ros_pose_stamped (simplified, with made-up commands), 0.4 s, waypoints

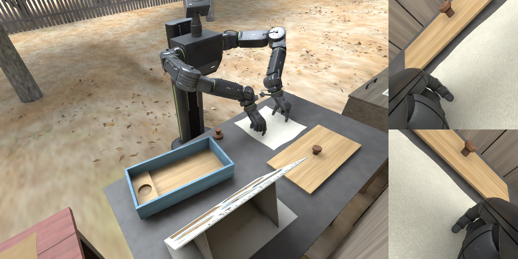R 590 -42 812, 1 0 -100, 100 -3 1, 46, tips 12 -4 105, 12 72 105, 5 36 60, -8 34 54, -18 33 49. L 595 133 811, 1 0 -100, -100 3 -1, 51, tips 12 7 104, 12 -76 105, 5 -36 62, -9 -34 56, -18 -33 50. Base. Camera 1082 -741 1510, -65 42 -63, 59 80 -8
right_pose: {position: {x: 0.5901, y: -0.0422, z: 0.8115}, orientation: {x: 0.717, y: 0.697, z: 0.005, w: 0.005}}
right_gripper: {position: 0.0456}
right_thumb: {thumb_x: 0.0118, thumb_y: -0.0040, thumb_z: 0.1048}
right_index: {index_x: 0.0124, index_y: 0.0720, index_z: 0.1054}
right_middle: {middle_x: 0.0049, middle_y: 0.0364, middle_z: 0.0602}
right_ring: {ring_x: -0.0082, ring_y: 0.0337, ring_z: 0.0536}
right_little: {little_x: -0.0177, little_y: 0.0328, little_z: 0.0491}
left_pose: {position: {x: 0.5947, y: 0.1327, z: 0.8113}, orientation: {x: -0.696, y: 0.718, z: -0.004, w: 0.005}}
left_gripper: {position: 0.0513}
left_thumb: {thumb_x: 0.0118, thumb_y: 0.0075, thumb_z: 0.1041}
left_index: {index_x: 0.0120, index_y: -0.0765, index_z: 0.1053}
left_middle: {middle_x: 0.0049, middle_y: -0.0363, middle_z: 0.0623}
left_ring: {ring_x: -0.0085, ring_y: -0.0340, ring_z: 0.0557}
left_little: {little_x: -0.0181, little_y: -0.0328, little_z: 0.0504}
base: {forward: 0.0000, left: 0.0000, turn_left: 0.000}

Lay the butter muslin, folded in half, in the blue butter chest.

right_pose: {position: {x: 0.5899, y: -0.0430, z: 0.8073}, orientation: {x: 0.718, y: 0.696, z: 0.004, w: 0.004}}
right_gripper: {position: 0.0057}
right_thumb: {thumb_x: 0.0137, thumb_y: 0.0248, thumb_z: 0.1028}
right_index: {index_x: 0.0146, index_y: 0.0481, index_z: 0.1020}
right_middle: {middle_x: 0.0054, middle_y: 0.0364, middle_z: 0.0558}
right_ring: {ring_x: -0.0081, ring_y: 0.0336, ring_z: 0.0510}
right_little: {little_x: -0.0165, little_y: 0.0328, little_z: 0.0467}
left_pose: {position: {x: 0.5949, y: 0.1334, z: 0.8077}, orientation: {x: -0.696, y: 0.718, z: -0.004, w: 0.005}}
left_gripper: {position: 0.0149}
left_thumb: {thumb_x: 0.0130, thumb_y: -0.0190, thumb_z: 0.1054}
left_index: {index_x: 0.0139, index_y: -0.0530, index_z: 0.1035}
left_middle: {middle_x: 0.0049, middle_y: -0.0364, middle_z: 0.0585}
left_ring: {ring_x: -0.0085, ring_y: -0.0340, ring_z: 0.0527}
left_little: {little_x: -0.0171, little_y: -0.0329, little_z: 0.0479}
base: {forward: -0.0002, left: -0.0002, turn_left: 0.000}
